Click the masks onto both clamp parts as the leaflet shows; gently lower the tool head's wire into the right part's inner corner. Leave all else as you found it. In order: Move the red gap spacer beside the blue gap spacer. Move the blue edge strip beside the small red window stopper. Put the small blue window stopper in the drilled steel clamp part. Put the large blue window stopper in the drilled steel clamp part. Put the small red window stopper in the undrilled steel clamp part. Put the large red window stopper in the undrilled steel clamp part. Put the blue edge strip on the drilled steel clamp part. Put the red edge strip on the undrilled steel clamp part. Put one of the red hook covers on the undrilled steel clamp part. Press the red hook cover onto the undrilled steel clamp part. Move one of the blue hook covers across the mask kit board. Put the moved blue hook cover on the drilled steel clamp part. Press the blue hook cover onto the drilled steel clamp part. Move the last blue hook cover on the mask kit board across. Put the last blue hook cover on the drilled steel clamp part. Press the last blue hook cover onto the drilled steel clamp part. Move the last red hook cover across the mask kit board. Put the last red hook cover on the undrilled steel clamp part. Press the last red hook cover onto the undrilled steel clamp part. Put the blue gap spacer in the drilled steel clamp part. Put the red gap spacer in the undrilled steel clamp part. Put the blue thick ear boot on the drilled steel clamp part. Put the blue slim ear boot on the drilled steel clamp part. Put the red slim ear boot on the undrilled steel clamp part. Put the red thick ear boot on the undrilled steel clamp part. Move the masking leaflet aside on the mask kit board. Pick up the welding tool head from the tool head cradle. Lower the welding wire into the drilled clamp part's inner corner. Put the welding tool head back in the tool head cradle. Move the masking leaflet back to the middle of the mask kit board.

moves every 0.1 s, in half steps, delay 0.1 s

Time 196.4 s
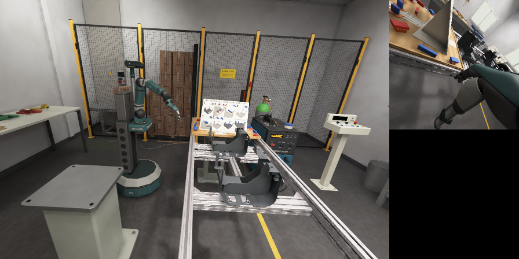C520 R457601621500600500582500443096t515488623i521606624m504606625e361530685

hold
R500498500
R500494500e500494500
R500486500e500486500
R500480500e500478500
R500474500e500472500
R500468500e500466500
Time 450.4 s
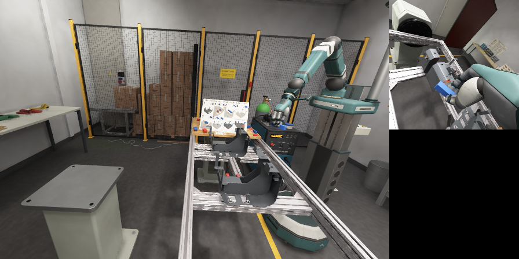C520 R619563465503600495412501453008t515534624i521558625m505558625e697452521

R502524499
hold
Rt501520493i500489496
R499498503500500500500
hold
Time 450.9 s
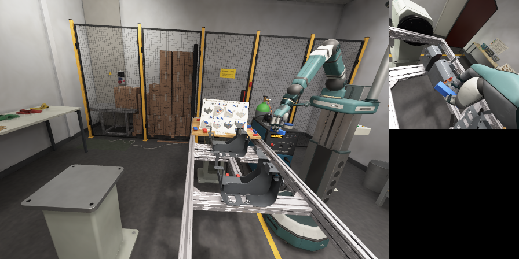C520 R619566465503600495412500453008t515534624i521558625m505558625e696454520

hold
hold
hold
B502500497
B510500486
B520499472
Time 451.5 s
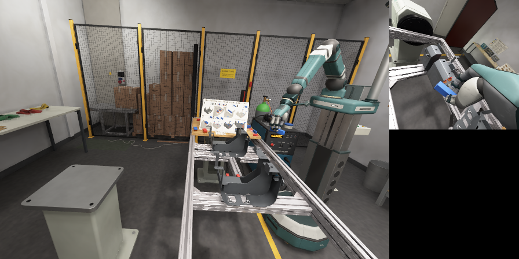C520 R617565467503600495411500454008t515535624i522558625m505558626e694454521

R492502502 B530499457
B538498446
R497500502 B545497436
B549497431
B551497429
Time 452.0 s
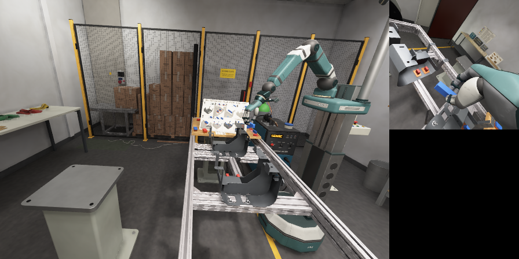C520 R579565497502600495404500474008t515535624i522558625m505558626e666454534

R498502501 B551497429
R500500503 B549497431
B544497438
B537498448
R504496498t503519492m499492496 B528499462
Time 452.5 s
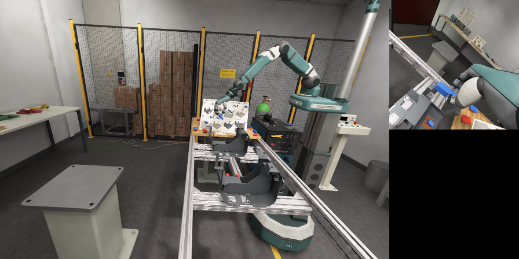C520 R544566541501600494400501498008t515535624i522558625m505558626e638454555

R505496496 B518499476
R505496496 B507499489
R505498496
hold
hold
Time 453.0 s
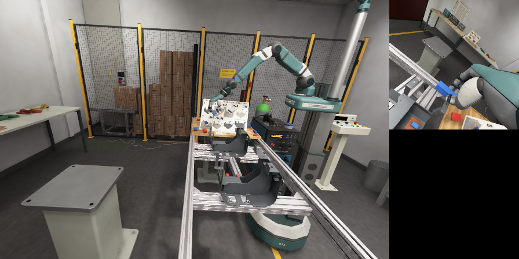C520 R540565549500600494400500502008t515535624i522558625m503557625e634454559

hold
R498522499 B500500500
R500544493500498500500
R501568488501498503500
R498584489501496503500t501519493m501493497
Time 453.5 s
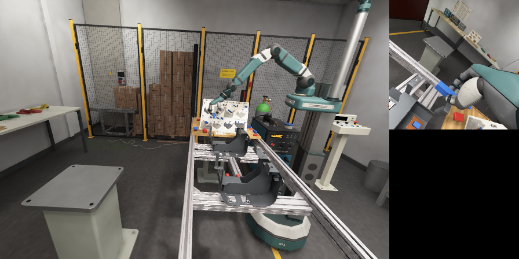C520 R540574547500600494400500501008t515535624i522558625m503557625e630459559

R498592489501496503500
R498592489
R500592490501498503500
R499590494501498503500
R499580502
